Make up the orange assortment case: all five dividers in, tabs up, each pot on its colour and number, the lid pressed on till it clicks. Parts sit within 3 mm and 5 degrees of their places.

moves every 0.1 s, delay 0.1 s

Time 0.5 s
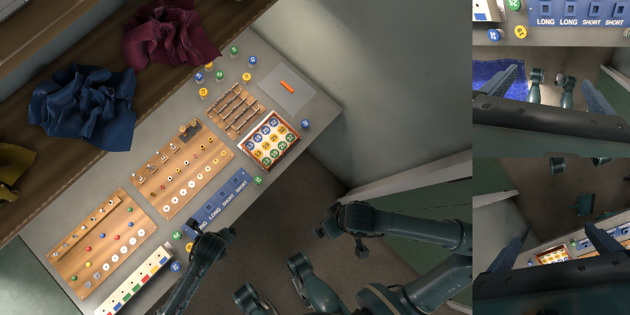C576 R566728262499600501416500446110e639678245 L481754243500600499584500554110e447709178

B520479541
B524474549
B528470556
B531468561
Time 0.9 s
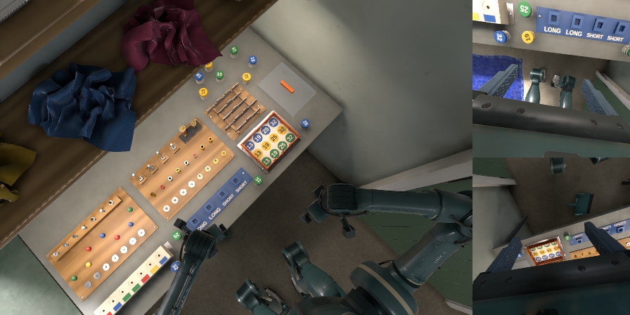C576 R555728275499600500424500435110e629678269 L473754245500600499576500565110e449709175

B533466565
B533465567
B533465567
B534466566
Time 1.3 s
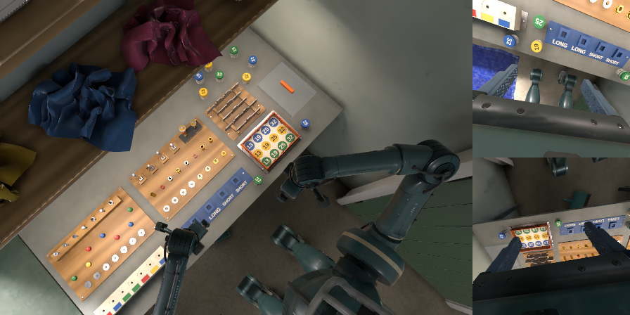C576 R536728291499600500438500421110e610678299 L462754245500600499561500579110e451709172

B532467563
B529470559
B526473553
B522477544
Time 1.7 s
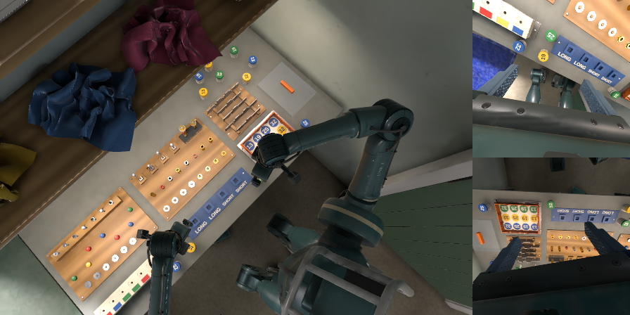C576 R516728302499600500453500412110e588678323 L451754244501600499547500589110e454709170

B518481536
B513486527
B508491517
hold
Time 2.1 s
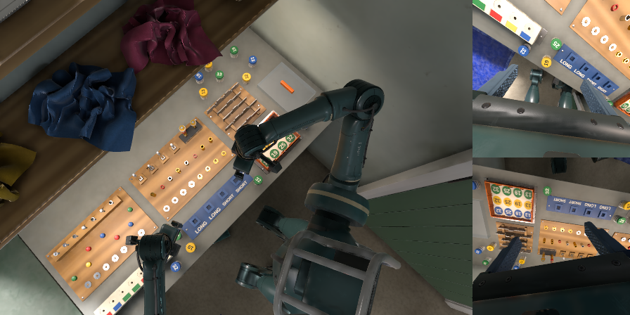C576 R506728306499600500461500408110e576678333 L446754243501600499539500592110e455709169

hold
B500500500
R500500501
R500499505500502501500
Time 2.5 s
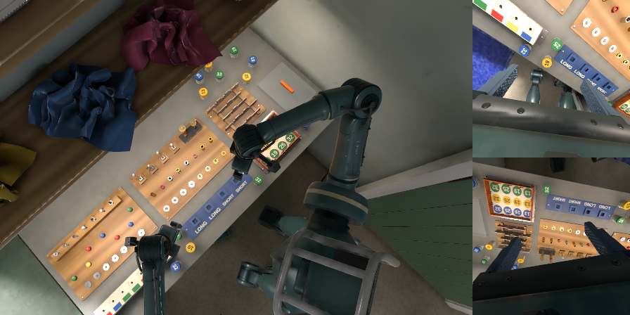C576 R506728306499600500461500408110e576678333 L446754242501600499539500592110e455709169

R501497510500506502500
R502494516500510503500e512502501
R502492524499514504500e517503501
R504491530499518505500e521506503
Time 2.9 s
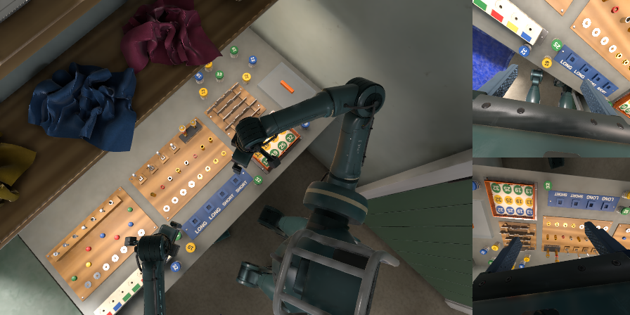C576 R507726313495600500449497414110e580679334 L446754243501600499539500592110e455709169

R507491536498521506500e524510505
R510492541497524507500e527513505
R513493545496527507500e529516505
R516495547495529507500e529519506
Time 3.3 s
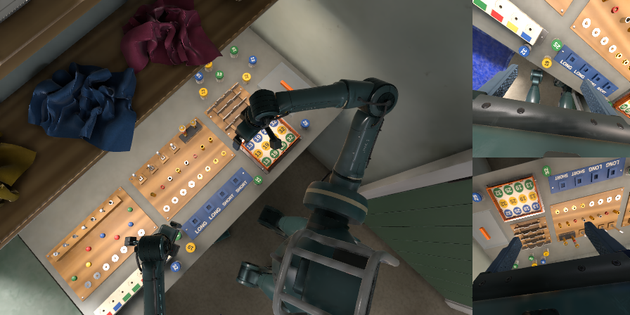C576 R511722330485599498423487437110e592685336 L446754243501600499539500592110e455709169

R519499548493530507500e529523507
R521505549491530507500e528528507
R521511548490530506500e524531508
R520517545488530505500e519534509
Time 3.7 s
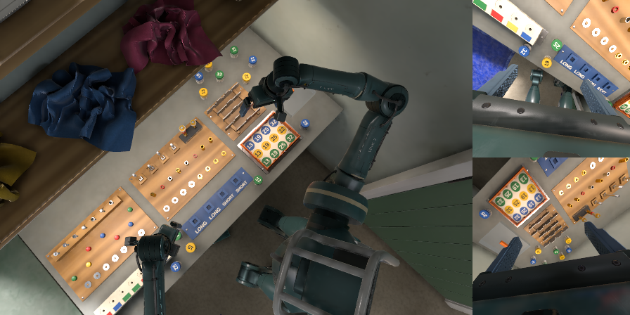C576 R519724350473596494406473478110e603696339 L446754243501600499539500592110e455709169

R517523541487529504500e515536509
R513528536486527503500e510537509
R508532531486526501500e504537510
R503535525485523499500e497535511
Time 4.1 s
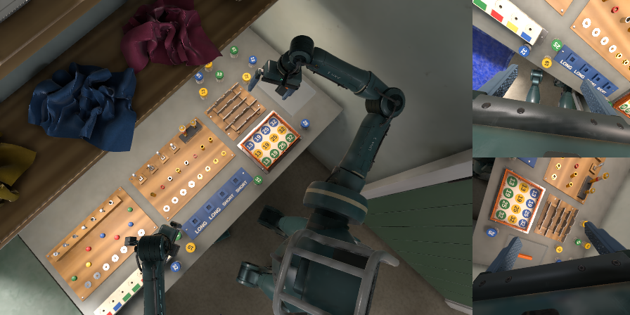C576 R525736365465593487408468522110e608712344 L446754243501600499539500592110e455709169

R497536520486520498500e492534511
R492536515487518497500e489531510
R487533509489516496500e484526510
R484531506490514495500e481522509
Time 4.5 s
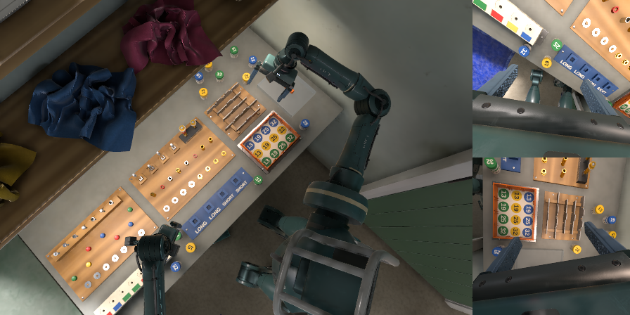C576 R521751372464591478417479551110e603725348 L446754243501600499539500592110e455709169

R482527503492511494500e479520508
R482523501493510494500e478515507 Le501498500
R481518499495508494500e480511507
R482514499497507494500e480507506
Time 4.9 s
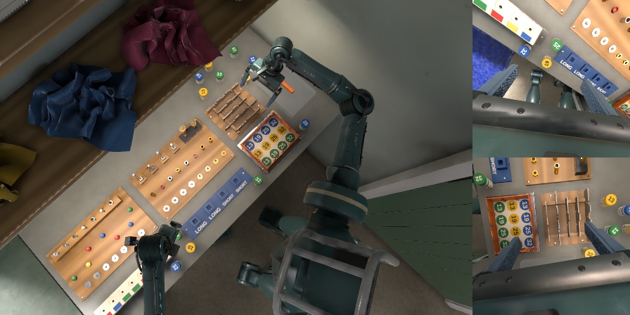C576 R514760372468591474424492565110e594732351 L446754243501600499539500592110e455709169

R484512499498506495500e482504505
R488509499499505496500e488502503
R490506499499503497500e490501502
R493504499499502498500
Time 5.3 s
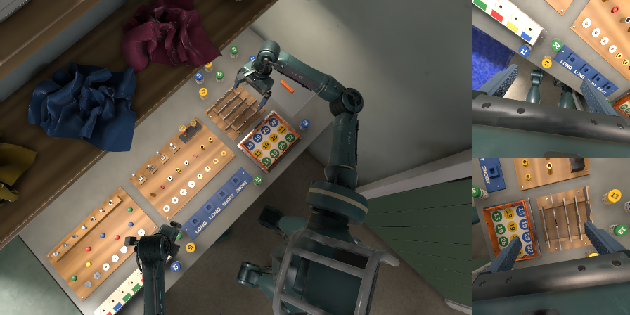C576 R508765372473592473428499570110e588733352 L446754243501600499539500592110e455708169

R496502499
R499501500500501499500
hold
hold
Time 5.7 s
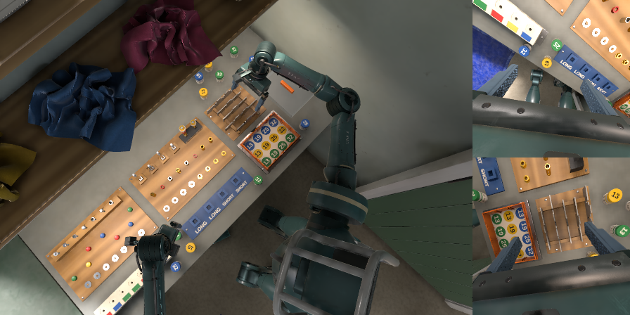C576 R507765372474593473430500571110e586733353 L446754243501600499539500592110e455708169

hold
R500504500501500499460
R500510500502500498460
R500519500503499497460
R501525500505499496460
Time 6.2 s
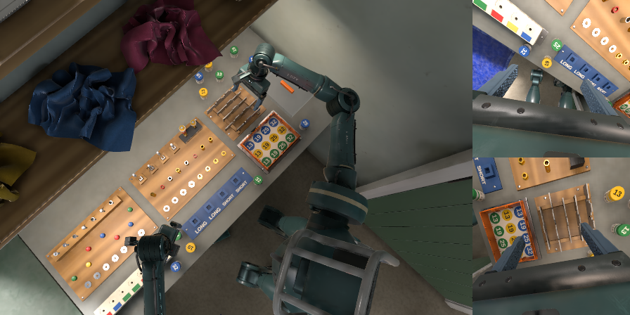C576 R507769372476594476429500571089e586734353 L446754243501600499539500592110e455708169

R501529500506500495460
R501530501506500495460
R500528501505500495460
R500525501505500495460
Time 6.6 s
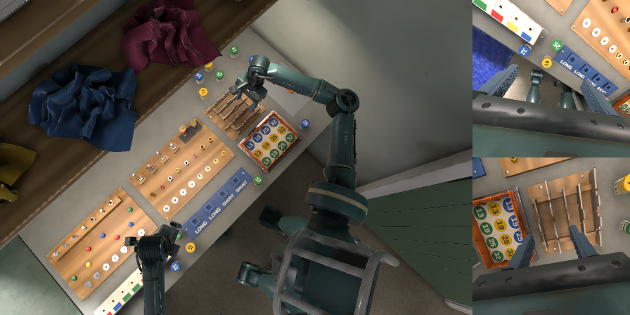C576 R507781372483597484429500570053e586736353 L446754243501600499539500592110e455708169

R500519500504500496500
R500512500503500498500
R500506500
hold
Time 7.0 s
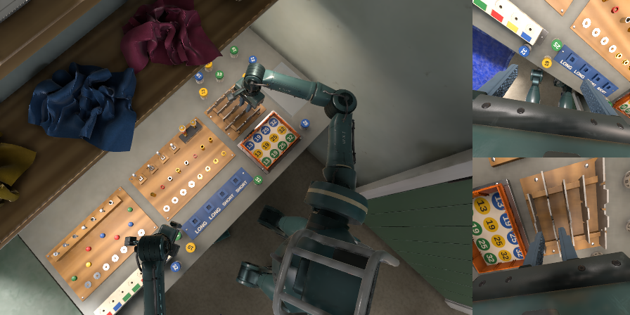C576 R507787372487598488429499570022e585737353 L446754243501600499539500592110e455708169

hold
hold
R495509497
R490520494
R490529494
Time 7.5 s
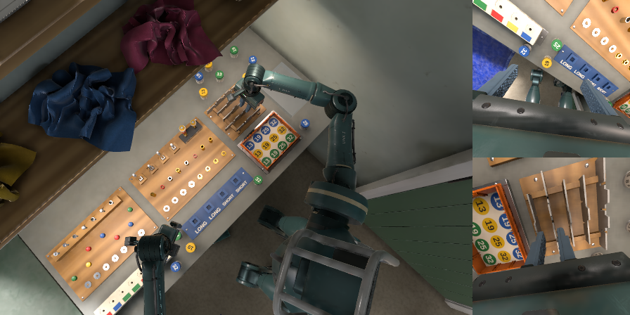C576 R506790371487598488429499570022e584738353 L446754243501600499539500592110e455708169

R494531497
R498525499
R499515500500500500478
R500506500
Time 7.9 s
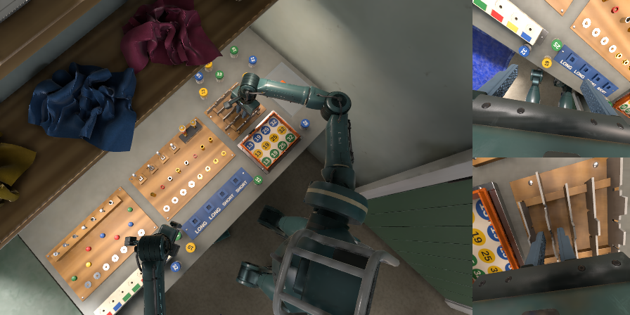C576 R503801370487598488429499570022e582741352 L446754243501600499539500592110e455708169

hold
hold
hold
hold
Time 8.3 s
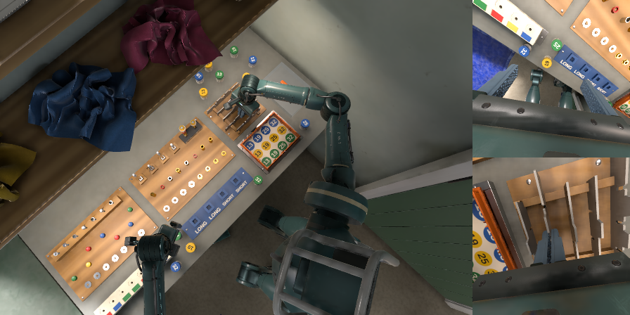C576 R503802370487598488429499570002e582741352 L446754243501600499539500592110e455708169

R500499500
R500492500
R500482500
R501469499
R504463496500500499500
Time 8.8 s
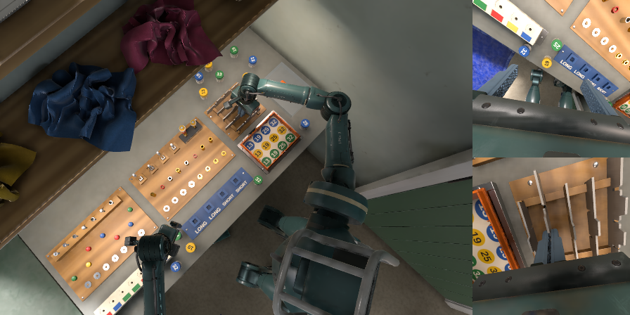C576 R504797370487598488429499570002e583740353 L446754243501600499539500592110e455708169

R517474483501500498500
R531491470502500498500
R541501462502500498500
R543505459502500497500
